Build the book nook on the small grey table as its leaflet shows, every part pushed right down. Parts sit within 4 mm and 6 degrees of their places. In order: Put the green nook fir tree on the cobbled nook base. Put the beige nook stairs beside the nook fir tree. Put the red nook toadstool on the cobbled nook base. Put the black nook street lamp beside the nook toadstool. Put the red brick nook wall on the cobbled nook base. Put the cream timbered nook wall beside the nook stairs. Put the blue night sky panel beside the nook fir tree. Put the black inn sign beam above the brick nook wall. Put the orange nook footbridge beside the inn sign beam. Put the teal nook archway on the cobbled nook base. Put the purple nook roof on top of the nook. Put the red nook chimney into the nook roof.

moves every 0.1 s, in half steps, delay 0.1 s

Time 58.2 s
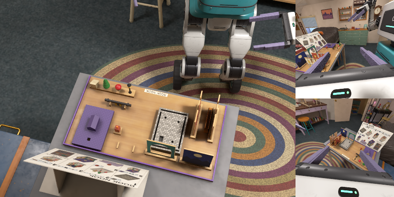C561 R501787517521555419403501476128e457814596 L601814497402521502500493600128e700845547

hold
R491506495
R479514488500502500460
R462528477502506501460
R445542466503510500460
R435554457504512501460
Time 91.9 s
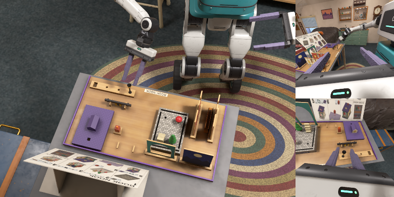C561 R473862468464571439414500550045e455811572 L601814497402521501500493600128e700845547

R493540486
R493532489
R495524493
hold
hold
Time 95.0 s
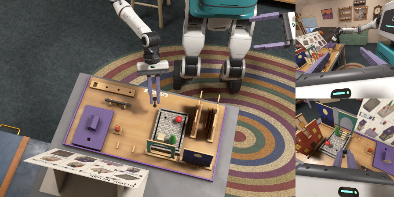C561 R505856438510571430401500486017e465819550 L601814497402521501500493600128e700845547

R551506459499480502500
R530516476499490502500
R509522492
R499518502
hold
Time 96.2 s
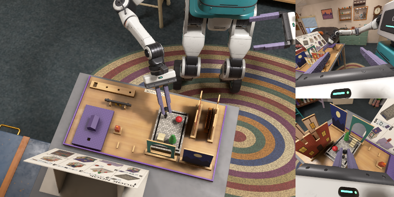C561 R514861431519571432404500474017e470822544 L601814497402521501500493600128e700845547

R501510498500500500500
R500512500
R500512500
R500512500
R500514503
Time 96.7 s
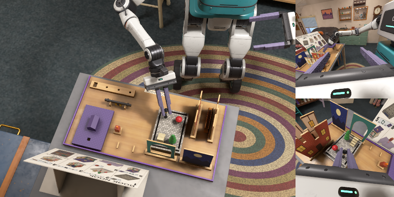C561 R514863430519571432404500473017e470823544 L601814497402521502500493600128e700845547

R502516501
R500512500
R500510500
R500514500
hold
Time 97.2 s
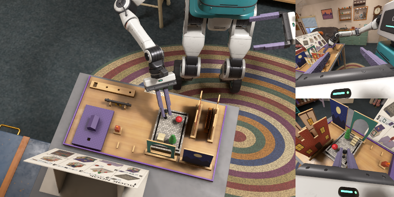C561 R514866431519570432404500473017e470824545 L601814497402521501500493600128e700845547

hold
R499508502503500500515
R499502502
R499500502
hold
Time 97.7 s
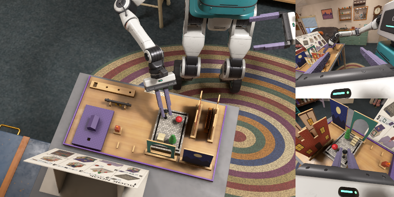C561 R514866431519571432404501473032e470824545 L601814497402521501500493600128e700845547

hold
R500498500
hold
hold
R498484506
R496466512
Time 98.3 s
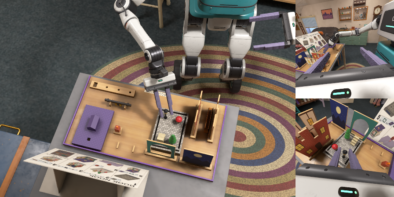C561 R514865431519571432404501473032e470823545 L601814497402521501500493600128e700845547

R495446519
R498432524500502500500
R522426521500510500500
R548432514500520500505
R566450505499528502500
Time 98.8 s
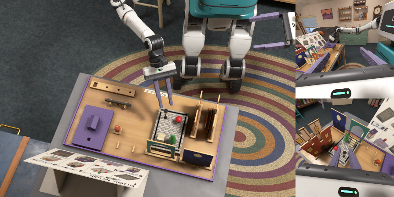C561 R516849436516570431402501479032e468819544 L601814497402521502500493600128e699845547

R571466499497534500500
R569474494496536499500
R569476494496536499500
R573478495496536502500e586496423
R576482495496534502500e585474425
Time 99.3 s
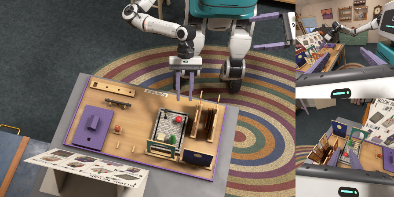C561 R535840435493568427401501510037e487821525 L601814497402521502500493600128e700845547

R565496494497524500500e563468445
R548512492500514500500e541472466
R523526493e520488485
R508526494e501496498
R500518497e492492501
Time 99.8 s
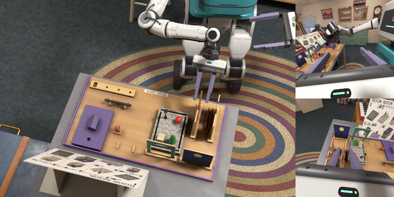C561 R548842433480567429404500526037e497816516 L601814497402521501500493600128e700845547

R498506499e490488500
Re494486498
hold
hold
R500502500500500500500
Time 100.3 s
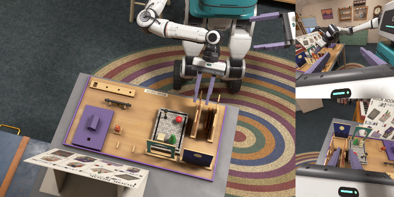C561 R548843433481567429403500526037e496813516 L601814497402521501500493600128e700845547

hold
hold
R500516497
R498534493
R498544490
R498544490
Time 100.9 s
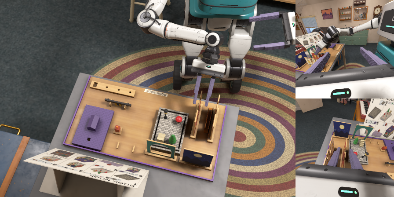C561 R547848432481567429403500526037e496816517 L601814497402521501500493600128e700845547

R499538494e499510504
R498524496
R500510497
hold
R500502500
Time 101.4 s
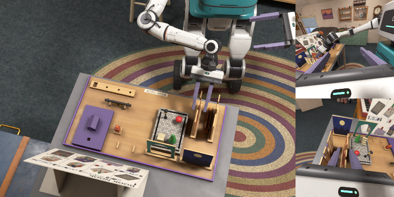C561 R547855431481567428403500526037e496818517 L601814497402521501500493600128e700845547

R500500500500500500463
hold
R500500500
hold
hold
hold
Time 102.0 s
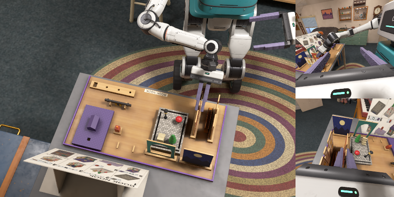C561 R547855431481567428403500526005e496818517 L601814497402521501500493600128e700845547

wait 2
R500490500
R500478500
R498460499
R494448495
R475450477
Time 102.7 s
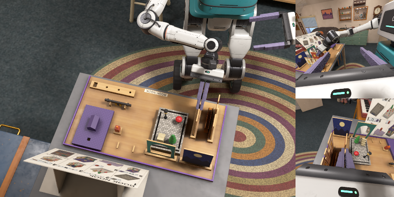C561 R547849430481567428403500526005e496814516 L601814497402521502500493600128e700845547

R454460455
R442474442500498500500
R439486442
R450498454
R463508467
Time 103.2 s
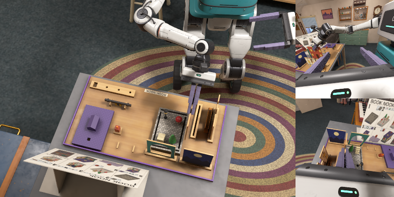C561 R533841418481568429403500525005e492810517 L601814497402521501500493600128e700845547

R481516482
R494520495
R500514500
hold
hold
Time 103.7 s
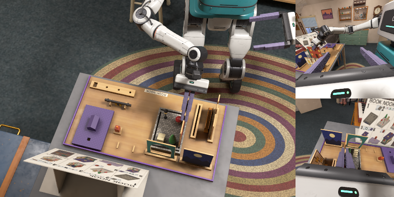C561 R530845415481567428403500525005e492811517 L601814497402521501500493600128e700845547

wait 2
R502502501
R502504501
R502508501
R502508501
R502510501
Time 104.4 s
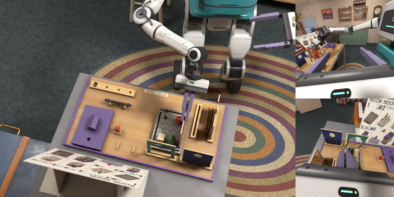C561 R530846415481567428403500525005e492812517 L601814497402521501500493600128e700845547

R500510500
R500512500
R500512500
R500512500
R500512500498500499500
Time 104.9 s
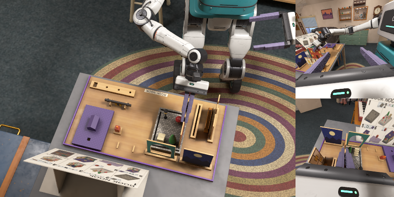C561 R530849415481567428403500525005e492813518 L601814497402521501500493600128e700845547

R500512500
R500510500
R500510500
R500514500
R500518500
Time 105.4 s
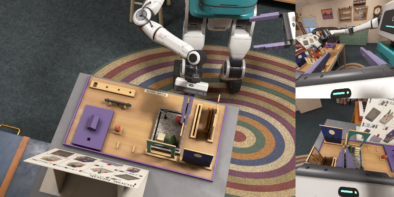C561 R530851415481567428403500525005e492814518 L601814497402521501500493600128e700845547

hold
R498502499
R500502500
hold
hold
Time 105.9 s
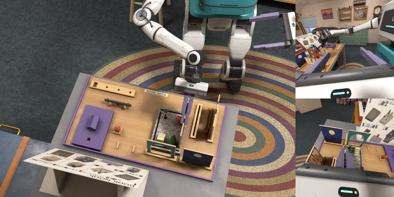C561 R530851415481567428403500525005e492814518 L601814497402521502500493600128e700845547

hold
hold
R500502500501500498513
R502502501
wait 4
R500484503
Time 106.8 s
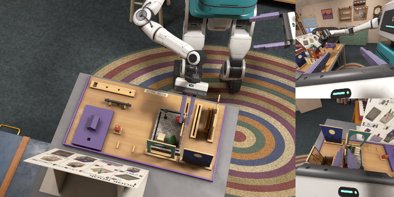C561 R530852415482567428403501525018e492814518 L601814497402521501500493600128e700845547

R502466507
R504444511
R510434516
R539444524
R573462531502500501519
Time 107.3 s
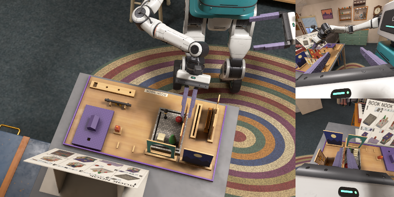C561 R534838419482567428403501525018e492809517 L601814497402521502500493600128e700845547

R594480533
R597494533499502502500e558486470
R596504532e557476472
R591508528500502500500e551466475
R570520519e546480481
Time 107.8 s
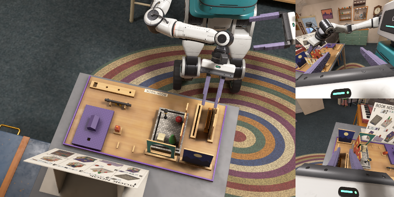C561 R560837427481567428403500526037e506804509 L601814497402521502500493600128e699845547

R545528508
R522532502
R506528499
R500516497
hold
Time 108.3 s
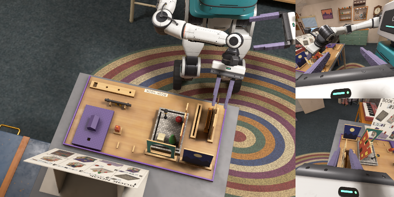C561 R566843428480567428404500526037e511806508 L601814497402521501500493600128e700845547

R500500500
hold
hold
R498518496
R498534493e499504502
R496546492e497498500
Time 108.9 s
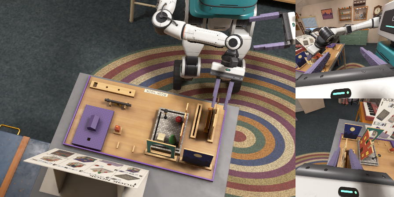C561 R566847427481567428404500526037e511807508 L601814497402521501500493600128e700845547

R496544492e500502500
R498538493
R499526494
R500512497
hold
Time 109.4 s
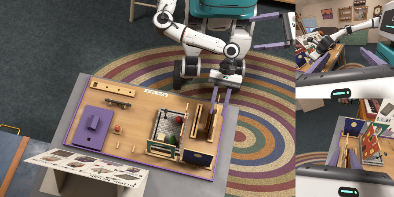C561 R565855426481567428404500526037e511808508 L601814497402521501500493600128e700845547

R500500500
R500500500500500500463
hold
hold
hold
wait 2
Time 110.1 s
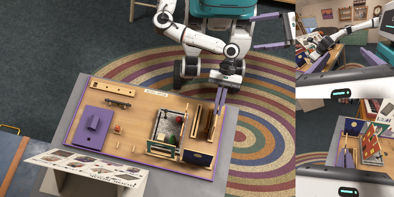C561 R565855426481567428404500526005e511808508 L601814497402521501500493600128e700845547

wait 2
R500486500
R500470500
R500448500
R500430500
R500410500
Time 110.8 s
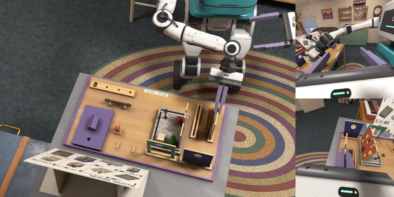C561 R565847426481567428403500526005e511803508 L601814497402521502500493600128e700845547

R497398500
R494394501
R486398499
R460410496
R433426494
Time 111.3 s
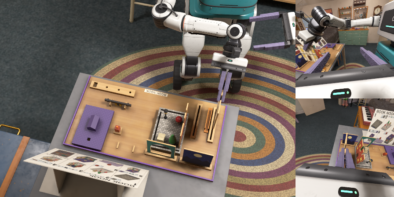C561 R563820426481567428403500526005e509790507 L601814497402521502500493600128e700845547

R411450495
R401472494
R395488492
R394498491
R393502492500498500500
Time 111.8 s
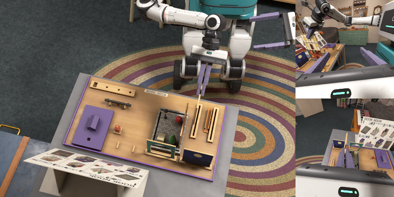C561 R537811424481567428404500526005e490789515 L601814497402521502500493600128e700845547

R394504494
R396512495
R400526493
R417552494
R437576495e465530536
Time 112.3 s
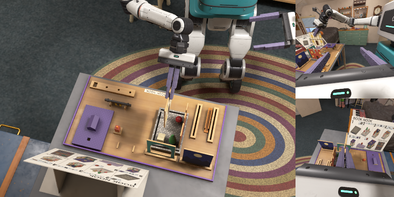C561 R509815422481567428403500525005e475794527 L601814497402521501500493600128e700845547

R466592498e478534526
R489598501e489536517
R500590500e495532509
R500574500
R500552500
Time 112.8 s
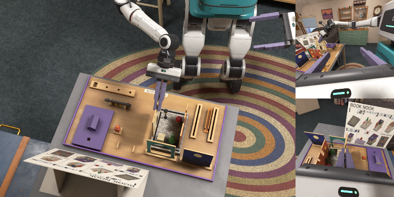C561 R503839422481567428403500525005e472802531 L601814497402521501500493600128e700845547

R500534500
R502518501
hold
hold
hold
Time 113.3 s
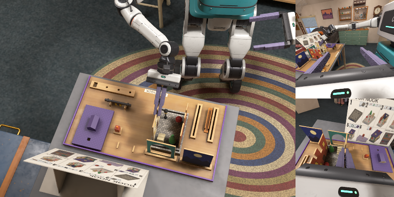C561 R503846422481567428403500525005e472804532 L601814497402521501500493600128e700845547

hold
R500502500
R500504500
R500508500
R500510500
R500510500
R500510500
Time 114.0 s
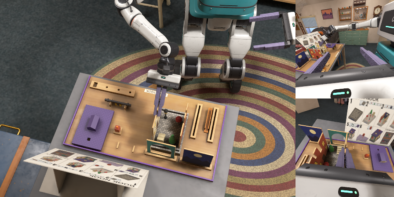C561 R503848422481567428403500525005e472805532 L601814497402521501500493600128e700845547

R500510500
R500512500
R500512500
R500512500
R500510500
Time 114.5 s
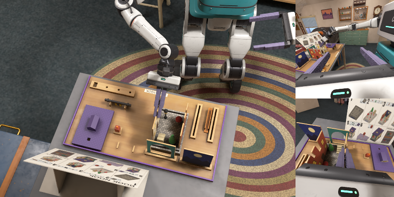C561 R503851422481567428403500525005e472807532 L601814497402521502500493600128e700845547

R500510500
R500510500
R500512500
R500514500
hold
